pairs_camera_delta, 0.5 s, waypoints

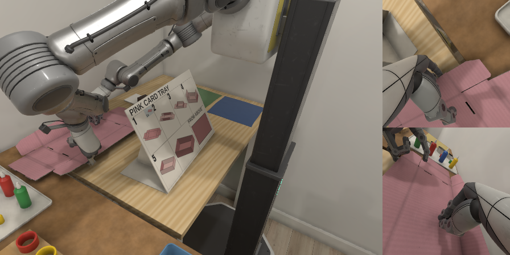R -403 -27 1070, -15 87 47, -74 21 -63, 0, tips 17 42 133, 25 52 135, 6 54 135, -11 55 131. L -392 93 893, -53 35 77, -68 -71 -15, 42, tips 12 -11 131, 16 -91 132, 7 -47 80, -11 -44 71. Base. Camera 630, 7 -84 -54

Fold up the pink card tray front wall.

R: position x=-25 y=+31 z=-25 rotation rx=-1.1 ry=+2.9 rz=+3.6 thumb thumb_x=+1 thumb_y=+4 thumb_z=-1 index index_x=+0 index_y=+3 index_z=+0 middle middle_x=+1 middle_y=+0 middle_z=+0 ring ring_x=+0 ring_y=+1 ring_z=+0 | L: position x=+0 y=+0 z=+0 rotation rx=-0.1 ry=+0.1 rz=+0.1 thumb thumb_x=+0 thumb_y=+0 thumb_z=-1 index index_x=+0 index_y=+0 index_z=+0 middle middle_x=+0 middle_y=+0 middle_z=+0 ring ring_x=+0 ring_y=+0 ring_z=+0 | base forward=+0 left=+0 turn_left=+0.0
